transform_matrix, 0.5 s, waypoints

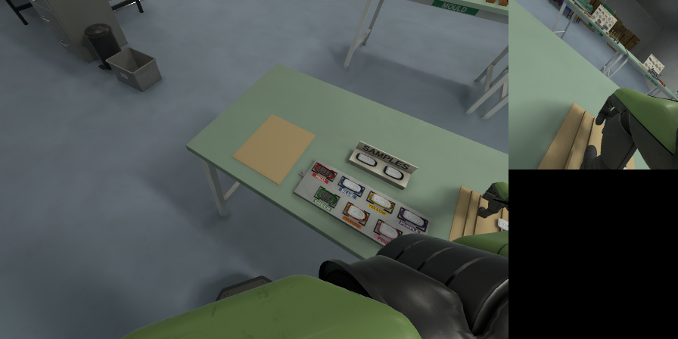R 177 -789 28, -2 -11 -99, 57 -82 8, 22, tips 16 21 106, 17 72 107, 6 44 74, -10 40 66. Base. Camera 116 -21 673, 52 -16 -84, -29 -96 0
matrix: 0.822 0.568 -0.021 0.177 0.563 -0.819 -0.115 -0.789 -0.082 0.082 -0.993 0.028; gripper: 0.022; thumb: 0.016 0.021 0.106; index: 0.017 0.072 0.107; middle: 0.006 0.044 0.074; ring: -0.010 0.040 0.066
base: 0.000 0.000 0.000

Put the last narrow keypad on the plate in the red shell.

matrix: 0.819 0.573 0.016 0.080 0.571 -0.819 0.057 -0.787 0.046 -0.038 -0.998 0.023; index: 0.016 0.072 0.107
